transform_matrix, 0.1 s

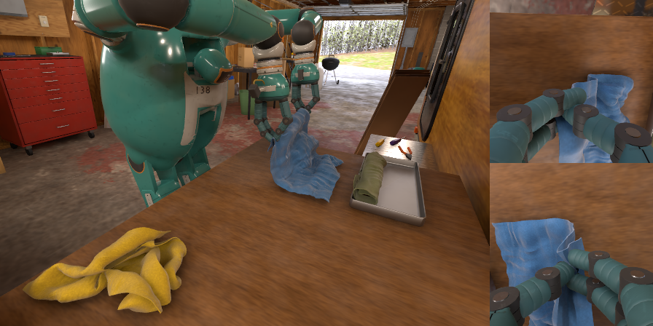R 387 -59 932, 16 -1 -99, -99 1 -16, 0, tips 0 -6 145, 12 4 146, -12 2 146. L 376 202 944, 17 -1 -98, 98 -1 17, 0, tips 0 -2 143, 12 4 143, -12 -3 146. Base. Camera 653 -637 1138, -47 78 -41, 85 53 3
right matrix: -0.013 -0.987 0.163 0.387 -1.000 0.012 -0.006 -0.059 0.004 -0.163 -0.987 0.932; gripper: 0.000; thumb: 0.000 -0.006 0.145; index: 0.012 0.004 0.146; middle: -0.012 0.002 0.146
left matrix: 0.006 0.985 0.174 0.376 1.000 -0.005 -0.005 0.202 -0.004 0.174 -0.985 0.944; gripper: 0.000; thumb: 0.000 -0.002 0.143; index: 0.012 0.004 0.143; middle: -0.012 -0.003 0.146
base: 0.000 0.000 0.000

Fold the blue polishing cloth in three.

right matrix: -0.008 -0.991 0.130 0.371 -1.000 0.008 -0.001 -0.059 -0.001 -0.130 -0.991 0.919; thumb: 0.000 0.022 0.127; index: 0.012 -0.017 0.134; middle: -0.012 -0.018 0.134
left matrix: 0.007 0.990 0.144 0.359 1.000 -0.006 -0.006 0.202 -0.005 0.144 -0.990 0.930; thumb: 0.000 -0.024 0.127; index: 0.012 0.019 0.134; middle: -0.012 0.019 0.133
